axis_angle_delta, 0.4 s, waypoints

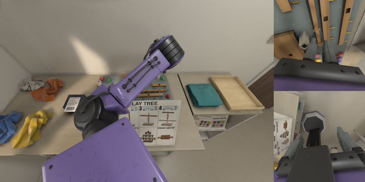R 385 -177 391, 0 0 -100, 0 -100 0, 94. L 445 491 116, -32 -3 -95, -73 -63 26, 21. Base. Head 57 52. Camera 91 64 709, 34 52 -78, 84 -54 0

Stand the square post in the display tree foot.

right position: 0.0 0.0 0.0; rotation: 0.93 0.05 -0.36 0.1
left position: 2.6 -2.7 -3.1; rotation: 0.82 0.18 0.55 28.8
base: 0.0 0.0 0.0
